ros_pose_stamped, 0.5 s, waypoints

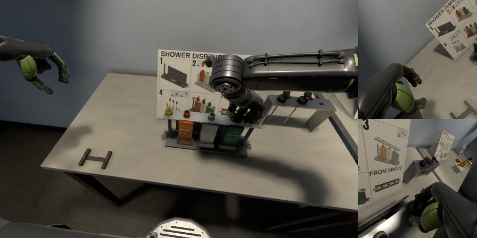R 460 -142 180, 0 0 -100, 47 -88 0, 24, tips 15 28 124, 21 66 126, 4 67 126, -13 59 122, -28 61 109. L 399 381 308, 0 -1 -100, -99 17 0, 33, tips 15 -23 125, 23 -71 125, 7 -71 125, -10 -40 66, -21 -39 59. Base. Head 7 50. Camera 99 12 571, 64 8 -77, 12 -99 0
right_pose: {position: {x: 0.4599, y: -0.1418, z: 0.1798}, orientation: {x: 0.971, y: 0.241, z: 0.000, w: 0.001}}
right_gripper: {position: 0.0236}
right_thumb: {thumb_x: 0.0147, thumb_y: 0.0281, thumb_z: 0.1241}
right_index: {index_x: 0.0214, index_y: 0.0661, index_z: 0.1259}
right_middle: {middle_x: 0.0041, middle_y: 0.0672, middle_z: 0.1261}
right_ring: {ring_x: -0.0125, ring_y: 0.0593, ring_z: 0.1219}
right_little: {little_x: -0.0276, little_y: 0.0612, little_z: 0.1089}
left_pose: {position: {x: 0.3986, y: 0.3805, z: 0.3083}, orientation: {x: 0.643, y: -0.765, z: 0.003, w: 0.001}}
left_gripper: {position: 0.0327}
left_thumb: {thumb_x: 0.0153, thumb_y: -0.0233, thumb_z: 0.1246}
left_index: {index_x: 0.0233, index_y: -0.0705, index_z: 0.1249}
left_middle: {middle_x: 0.0066, middle_y: -0.0714, middle_z: 0.1250}
left_ring: {ring_x: -0.0099, ring_y: -0.0400, ring_z: 0.0660}
left_little: {little_x: -0.0209, little_y: -0.0394, little_z: 0.0595}
base: {forward: 0.0000, left: 0.0000, turn_left: 0.000}
head: {pan: 0.122, tilt: 0.873}

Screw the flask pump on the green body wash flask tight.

right_pose: {position: {x: 0.4596, y: -0.1427, z: 0.1811}, orientation: {x: 0.982, y: 0.190, z: -0.001, w: 0.003}}
right_gripper: {position: 0.0085}
right_thumb: {thumb_x: 0.0157, thumb_y: 0.0421, thumb_z: 0.1201}
right_index: {index_x: 0.0203, index_y: 0.0560, index_z: 0.1229}
right_middle: {middle_x: 0.0041, middle_y: 0.0602, middle_z: 0.1232}
right_ring: {ring_x: -0.0125, ring_y: 0.0592, ring_z: 0.1219}
right_little: {little_x: -0.0275, little_y: 0.0611, little_z: 0.1090}
left_pose: {position: {x: 0.3982, y: 0.3796, z: 0.3090}, orientation: {x: 0.643, y: -0.766, z: 0.003, w: 0.001}}
left_gripper: {position: 0.0328}
left_thumb: {thumb_x: 0.0152, thumb_y: -0.0234, thumb_z: 0.1246}
left_ring: {ring_x: -0.0100, ring_y: -0.0399, ring_z: 0.0659}
left_little: {little_x: -0.0213, little_y: -0.0394, little_z: 0.0589}
base: {forward: -0.0001, left: 0.0001, turn_left: 0.000}
